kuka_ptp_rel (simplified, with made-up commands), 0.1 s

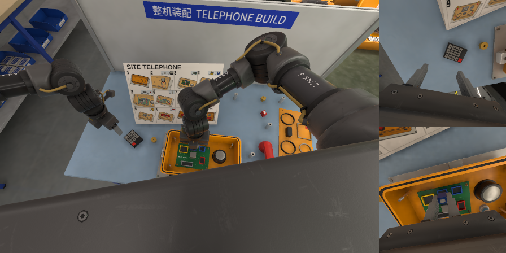R joints 73 6 -117 107 -67 -24 26, 357 -72 871, 0 0 -100, -29 -96 0, 20. L joints 79 36 -105 103 -70 -13 111, 471 260 931, 0 0 -100, -70 -72 0, 70. Torso joints 884. Base. Camera 112 -11 1559, 44 -8 -90, -17 -99 0

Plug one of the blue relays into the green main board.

R: PTP_REL {A1 -0.07, A2 0.00, A3 -0.02, A4 -0.19, A5 0.10, A6 0.01, A7 -0.20}
R: GRIP(10.0)
